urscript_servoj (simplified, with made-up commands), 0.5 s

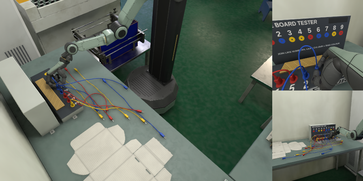R joints 9 33 61 22 -46 25, 854 -15 813, 31 55 -78, 87 -48 1, 2, tips 26 40 129, 24 69 130, 8 54 76, -14 51 67. Torso joints 595. Base. Camera 999 916 1761, -41 -48 -78, -76 66 0
servoj([0.1586, 0.5729, 1.0725, 0.3789, -0.7988, 0.4357])
rq_move(250)
set_thumb([0.026, 0.040, 0.129])
set_index([0.024, 0.069, 0.130])
set_middle([0.008, 0.054, 0.076])
set_ring([-0.014, 0.051, 0.067])
set_torso([0.595])
set_base([0.000, 0.000, 0.0000])

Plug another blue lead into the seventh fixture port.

servoj([0.1545, 0.5709, 1.1035, 0.3658, -0.8255, 0.4561])
rq_move(233)
set_thumb([0.026, 0.035, 0.129])
set_index([0.023, 0.074, 0.130])
set_middle([0.008, 0.054, 0.077])
set_ring([-0.014, 0.051, 0.068])
set_base([0.000, 0.000, 0.0001])
